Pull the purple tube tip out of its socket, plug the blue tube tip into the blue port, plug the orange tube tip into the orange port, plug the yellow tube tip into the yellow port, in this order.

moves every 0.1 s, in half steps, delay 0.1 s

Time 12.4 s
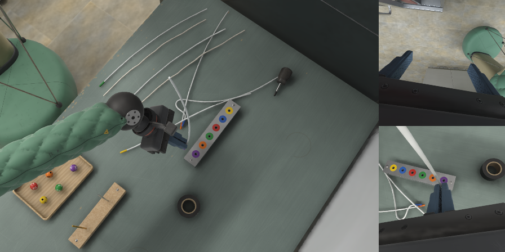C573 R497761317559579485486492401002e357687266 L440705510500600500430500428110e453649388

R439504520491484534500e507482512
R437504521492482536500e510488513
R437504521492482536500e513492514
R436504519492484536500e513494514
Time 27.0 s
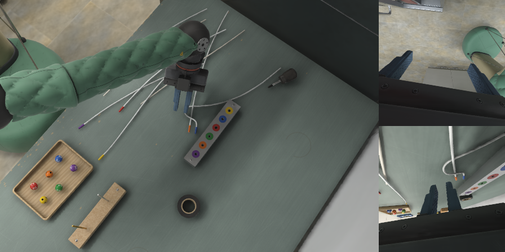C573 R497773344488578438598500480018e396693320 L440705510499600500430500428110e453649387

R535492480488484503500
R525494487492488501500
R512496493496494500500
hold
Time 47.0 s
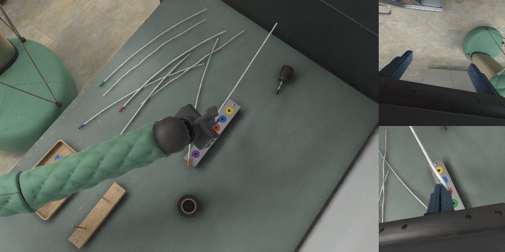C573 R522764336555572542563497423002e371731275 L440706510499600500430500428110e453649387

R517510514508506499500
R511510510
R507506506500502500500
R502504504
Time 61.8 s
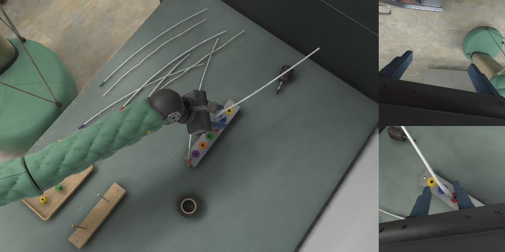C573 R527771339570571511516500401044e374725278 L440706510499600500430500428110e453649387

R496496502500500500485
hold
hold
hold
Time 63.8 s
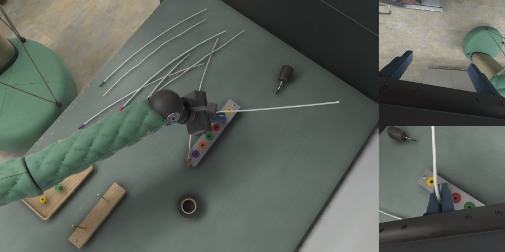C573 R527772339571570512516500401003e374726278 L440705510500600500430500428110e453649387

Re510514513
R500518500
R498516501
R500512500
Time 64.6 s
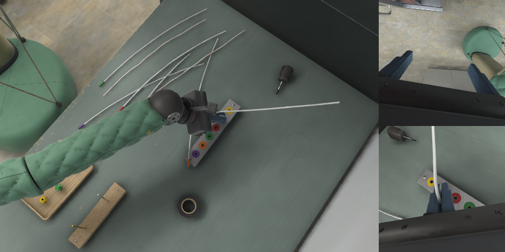C573 R527772339570570512516500401003e374726278 L440706510499600500430500428110e453650387

hold
hold
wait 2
R498502501
R498506501
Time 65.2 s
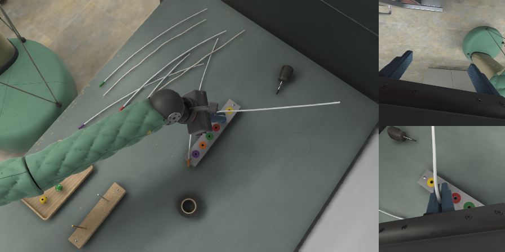C573 R527772339570570512516500401003e374725278 L440705510500600500430500428110e453649387

R497510499
R497514499
R497518499
R497520499
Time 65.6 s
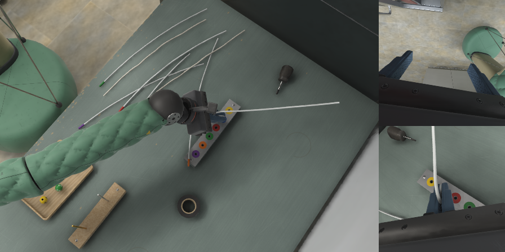C573 R527772339571570512516500401003e374726278 L440705510500600500430500428110e453649387

R498522501
hold
R500520500
hold
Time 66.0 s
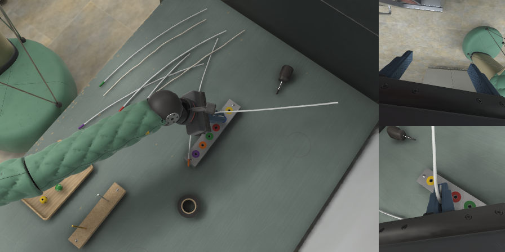C573 R526774339571570512516500401003e373727278 L440705510500600500430500428110e453650387

R500514500
hold
hold
R500516500
hold
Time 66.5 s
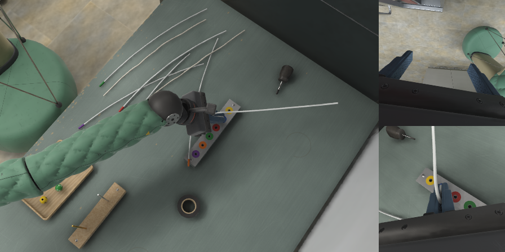C573 R526774339571569512516500401003e373727278 L440705510500600500430500428110e453650387

R500518500
Re510504513
hold
R500516500
R500510500
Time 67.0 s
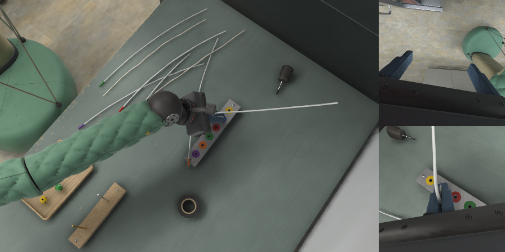C573 R526774339571569512516500401003e374727278 L440705510500600500430500428110e453650387

R500504500
R500498500
R498492501
R498492501
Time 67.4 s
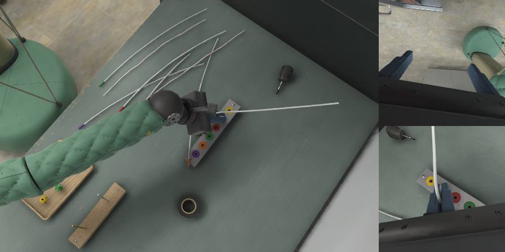C573 R527773339570570512516500401003e374726278 L440706510499600500430500428110e453650387

R498492501
hold
hold
hold
hold
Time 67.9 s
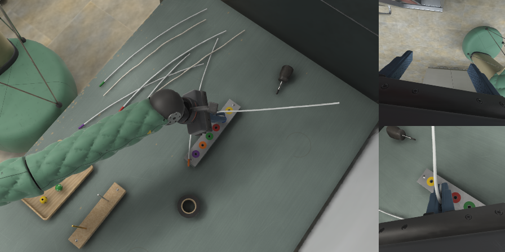C573 R527772339569571512516500401003e374725278 L440705510500600500430500428110e453650387

R498494501500500500519
hold
hold
R498498501
R496498500
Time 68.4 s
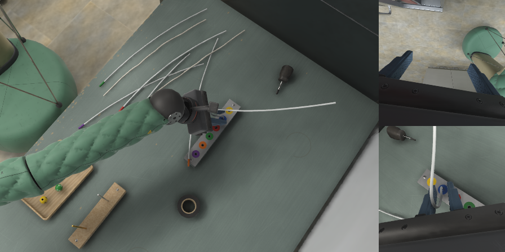C573 R527772339569571512516500401022e374725278 L440705510500600500430500428110e453650387

R488496499
R479492496498498501500
R460488494496496502500
R443486490493494503500
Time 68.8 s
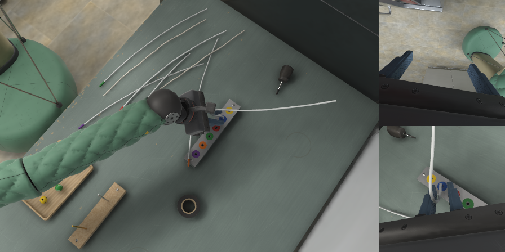C573 R522771338569572511518499402022e371724275 L440705510499600500430500428110e453650387

R441486489490492507500e478480475
R446486487487490510500
R465490489483486512500
R479496487479482516500
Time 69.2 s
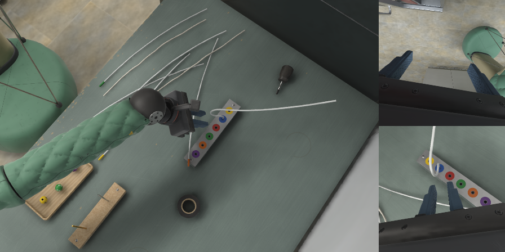C573 R512769336563577509525491404022e366718270 L440705510500600500430500428110e454649388

R488494488473480518500
R490494487473480518500
R489494485475480518500
R489494485475480518500e526472530
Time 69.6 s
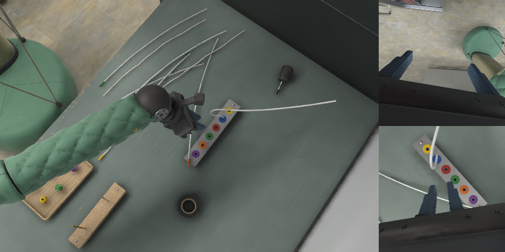C573 R510769333553585503540479411022e369712272 L440706510499600500430500428110e453649387

R488494483473480518500
R489492485473480518500
R491492484473478518500
R489494485473478518500
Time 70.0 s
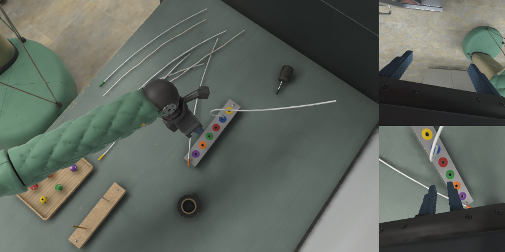C573 R508768329539592492559468426022e373703278 L440705510500600500430500428110e453649387

R490494483472480517500
R490492483472480517500
R488494483473480518500e528482538
R490494483473482518500e526482539
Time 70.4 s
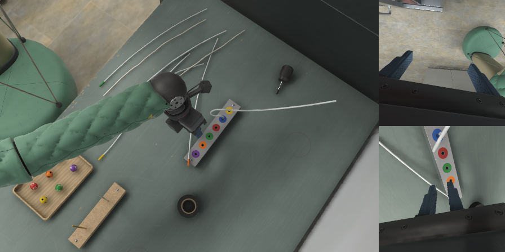C573 R507768326531593480572464441022e376699282 L440705510500600500430500428110e453649387

R491494484473480518500e526488539
R490496483473480518500e525494537
R491494484474480516500e522490534
R491496484474480516497
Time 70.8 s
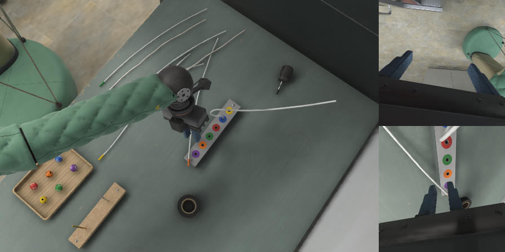C573 R505768322521591464586465462022e380692290 L440705510500600500430500428110e453649387

R490496483473480518500
R491496484473480518500
R493496484473480518500
R493496484473480518500
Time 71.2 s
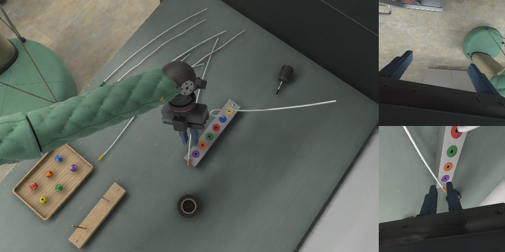C573 R504767319516586451594471480019e382689294 L440706510500600500430500428110e453649387

R493496484472480517500
R493494484474480516500e517492534
R494496485475480518500
R494494485476482515500
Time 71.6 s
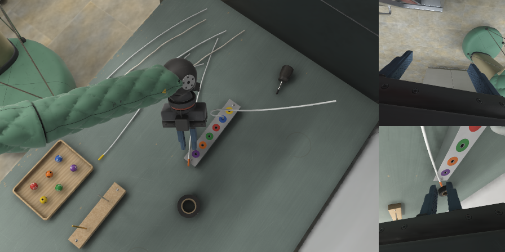C573 R503767315514577437598482500019e385685299 L440705510500600500430500428110e453649387

R494494487481486513500
R494494492487488510500
R496496495492494506500
R497496497495498502500
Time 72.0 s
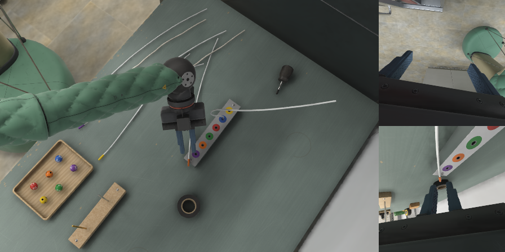C573 R502767313514569429599493512019e386682303 L440705510500600500430500428110e453649387

hold
hold
R497500499500500500497
R498506496
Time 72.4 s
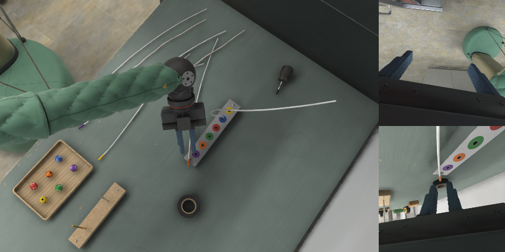C573 R503767313514568428599493512019e387682304 L440705510500600500430500428110e453649387

R499514494498498501500
R501522493495498502500e514544507
R499522494e513552501
R498520496498500501500e512554497
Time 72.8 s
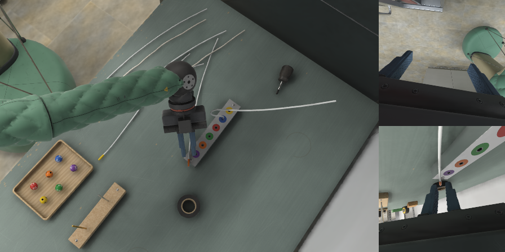C573 R503772311513567427599495513016e388688303 L440706510499600500430500428110e453649387

R497510497
R497506499
R498500501
hold
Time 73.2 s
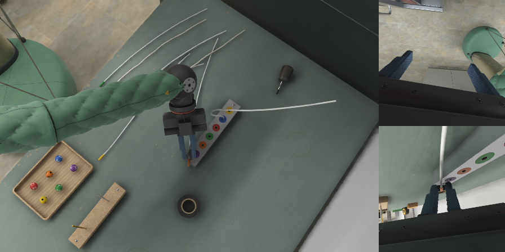C573 R503774311513567427599495513016e388691302 L440705510500600500430500428110e453649387

hold
R497496499500500500484
hold
hold
hold
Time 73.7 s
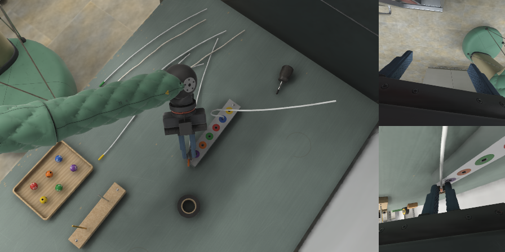C573 R503774311513567427599495513002e388691302 L440705510500600500430500428110e453649387

hold
hold
hold
hold
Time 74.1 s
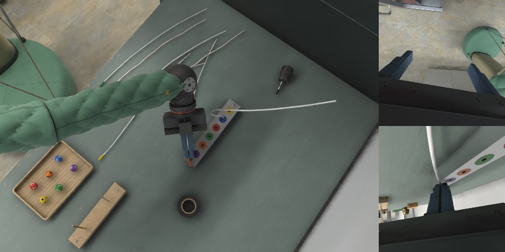C573 R503774311513567427599495513002e388691302 L440705510500600500430500428110e453649387

hold
hold
hold
R497494497
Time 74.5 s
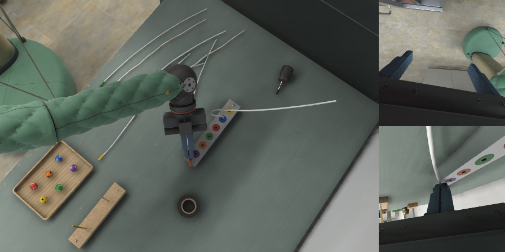C573 R503774311513567427599495513002e388691302 L440705510500600500430500428110e453649387

R496490491
R494484467
R493482440
R491480421502502499500
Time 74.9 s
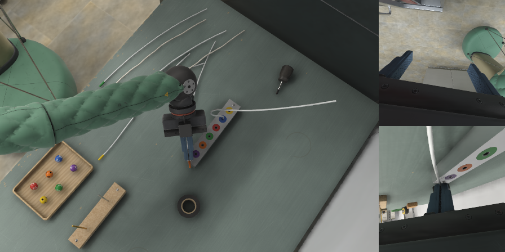C573 R503773308513566426599495513002e387690300 L440706510499600500430500428110e453649387

R491478421503504497500e483504471
R492470438506506493500
R494466461510510489500
R493474490515516485500
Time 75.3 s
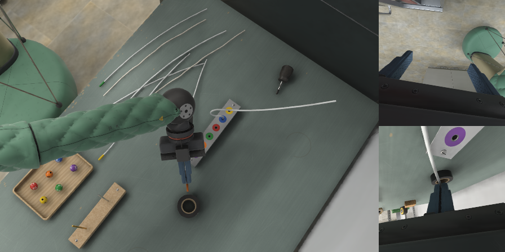C573 R502768292513568428599493510002e381688292 L440705510500600500430500428110e453649387

R492482506517520479500
R490490522519522479500
R489490525521522478500
R491492528523522477500e495516489
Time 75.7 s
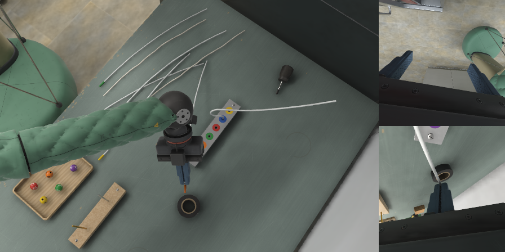C573 R500765293513576436597477492002e377688286 L440706510499600500430500428110e453649387

R492492527523522477500
R492490527523522477500
R492492526521524478500
R492492527521524478500
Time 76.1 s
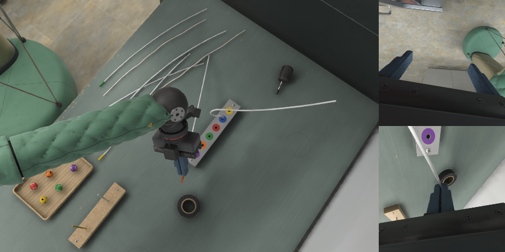C573 R499763298517582446590464474002e374689283 L440705510499600500430500428110e453649387

R491492530522522475500
R492490527522522475500
R492490527523522477500
R493492525521522478500e494522487
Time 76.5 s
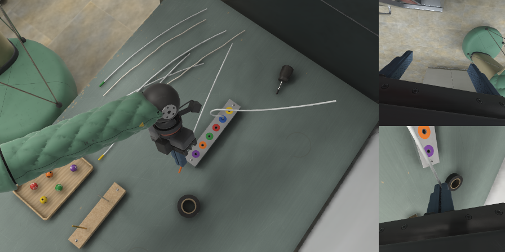C573 R498762305524587456574454451002e370693276 L440705510499600500430500428110e453649387

R494492527523522477500e494522487
R498490525523524477500e494528487
R498492521523524477500e491530484
R502494519521522478500
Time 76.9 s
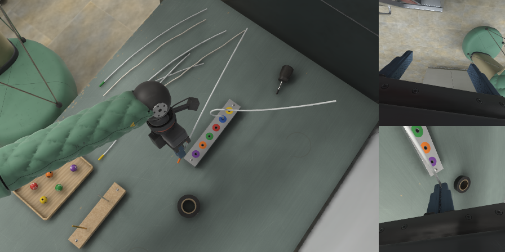C573 R498761311533588466556453431002e367696272 L440705510499600500430500428110e453649387

R505496517521522478500
R508498514522522475500
R508498514522522475500
R507498512521522478500
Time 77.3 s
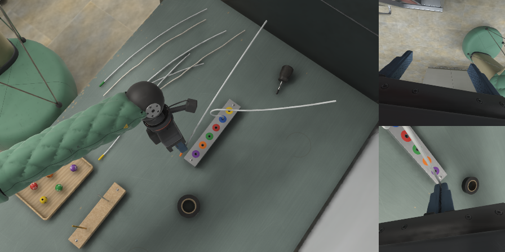C573 R500761314543586473534457416002e364702269 L440706510499600500430500428110e453649387

R509496511521522478500
R511498510522522475500e497538493
R512498512522522475500e498536495
R511496510522522475500
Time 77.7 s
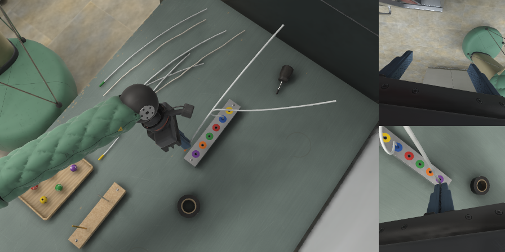C573 R503761316554581479512467406002e362708266 L440706510499600500430500428110e453649387

R511498510521522478500
R511498510521522478500
R511496510522522475500
R510500509520522476500
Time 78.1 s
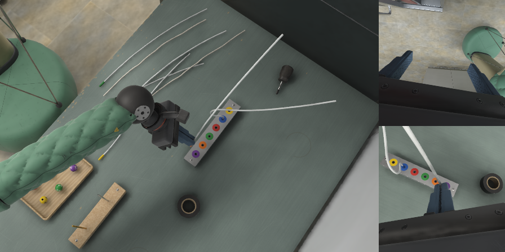C573 R506761319564575481492482402002e361716265 L440705510500600500430500428110e454649387

R510500507519520479500e504546505
R510502507516516482500e505538507
R511506504513514485500e506538508
R512508501509510490500e509534511
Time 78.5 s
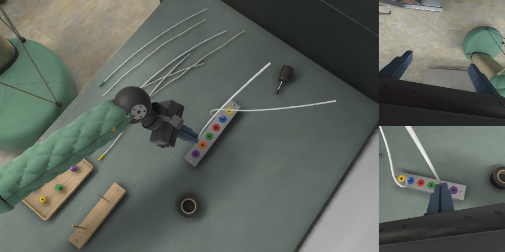C573 R508762320572567481477498403002e361724265 L440705510500600500430500428110e454649387

R511512500506508493500e509528511
R510510498505504496500
R508508499
R504504498499500498500
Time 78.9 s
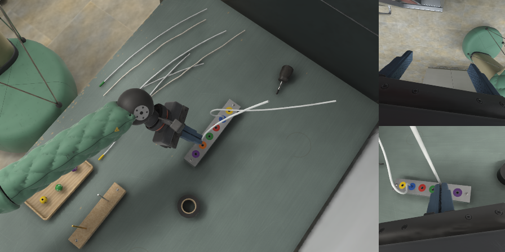C573 R511765320574565481472503404002e362727266 L440706510499600500430500428110e453649387

R500502500
hold
hold
hold
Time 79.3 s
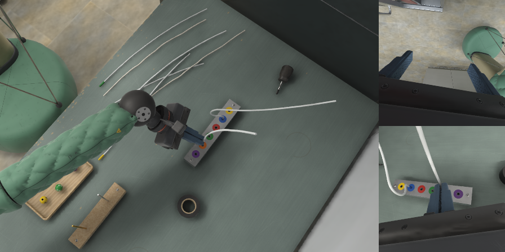C573 R512766320574564480472503404002e362728266 L440705510500600500430500428110e453649387

hold
hold
hold
hold
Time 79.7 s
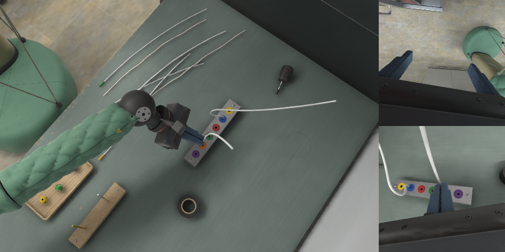C573 R512766320574564480472503404002e362728266 L440705510500600500430500428110e453649387

hold
hold
hold
hold
